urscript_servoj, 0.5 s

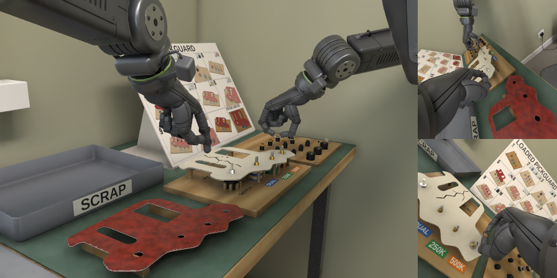R joints 63 52 -89 120 31 -56 60, 477 -122 63, 5 2 -100, 92 38 5, 6, tips 15 25 90, 15 50 92, 6 37 57, -8 35 50, -18 34 46. L joints 84 71 -105 129 80 -41 -10, 384 177 104, -1 5 -100, -38 92 5, 0, tips 27 -66 80, 24 -92 102, 5 -33 54, -8 -32 50, -19 -32 46. Torso joints 792. Base. Camera -68 461 273, 78 -57 -26, -59 -81 1
servoj([1.0997, 0.9080, -1.5568, 2.0926, 0.5371, -0.9806, 1.0549]) # right
rq_move(237) # right
set_thumb([0.015, 0.025, 0.090]) # right
set_index([0.015, 0.050, 0.092]) # right
set_middle([0.006, 0.037, 0.057]) # right
set_ring([-0.008, 0.035, 0.050]) # right
set_little([-0.018, 0.034, 0.046]) # right
servoj([1.4612, 1.2378, -1.8334, 2.2515, 1.3968, -0.7232, -0.1797]) # left
rq_move(255) # left
set_thumb([0.027, -0.066, 0.080]) # left
set_index([0.024, -0.092, 0.102]) # left
set_middle([0.005, -0.033, 0.054]) # left
set_ring([-0.008, -0.032, 0.050]) # left
set_little([-0.019, -0.032, 0.046]) # left
set_torso([0.792])
set_base([0.000, 0.000, 0.0000])

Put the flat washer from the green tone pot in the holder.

servoj([1.1295, 1.0048, -1.5474, 1.8137, 0.6699, -0.7750, 0.9387]) # right
rq_move(249) # right
set_thumb([0.015, 0.027, 0.089]) # right
set_index([0.016, 0.047, 0.090]) # right
servoj([1.4582, 1.2363, -1.8354, 2.2490, 1.3934, -0.7200, -0.1798]) # left
rq_move(254) # left
set_ring([-0.008, -0.032, 0.049]) # left
set_little([-0.018, -0.032, 0.046]) # left
set_torso([0.793])
set_base([0.000, 0.000, 0.0001])
